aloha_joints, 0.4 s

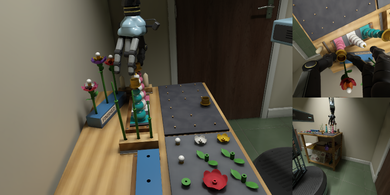R joints -49 52 37 81 149 -56 137, 307 748 985, -4 4 -100, -70 71 5, 27, tips 0 -26 176, 30 94 176, 0 25 178, -30 95 176. Torso joints 553. Base. Camera -502 951 1252, 86 -24 -46, -32 -94 -10
[-0.849, 0.902, 0.640, 1.422, 2.601, -0.972, 2.387, 0.18, 0.000, -0.026, 0.176, 0.030, 0.094, 0.176, 0.000, 0.025, 0.178, -0.030, 0.095, 0.176, 0.553, 0.000, 0.000, 0.000]

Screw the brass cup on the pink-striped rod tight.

[-0.814, 0.932, 0.707, 1.408, 2.542, -1.007, 2.238, 0.21, 0.000, -0.029, 0.176, 0.030, 0.094, 0.176, 0.000, 0.028, 0.178, -0.030, 0.096, 0.176, 0.554, 0.000, 0.000, 0.000]
